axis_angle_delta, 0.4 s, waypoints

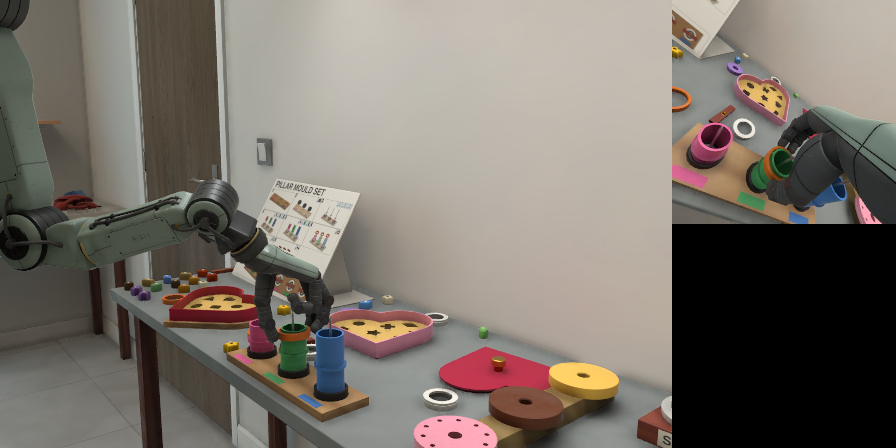R 365 -415 897, 3 -7 -100, 92 -39 6, 56, tips 19 19 149, 31 93 150, 8 94 150, -13 48 80. Base. Camera -401 -1114 1262, 77 61 -17, 62 -79 -1

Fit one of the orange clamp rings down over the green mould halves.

position: 0.0 0.0 0.0; gripper: 3.7; thumb: 0.2 2.0 -0.4; index: -0.1 -1.0 -0.2; middle: -0.1 -1.0 -0.2; ring: 0.0 0.0 -0.3
base: 0.0 0.0 0.0
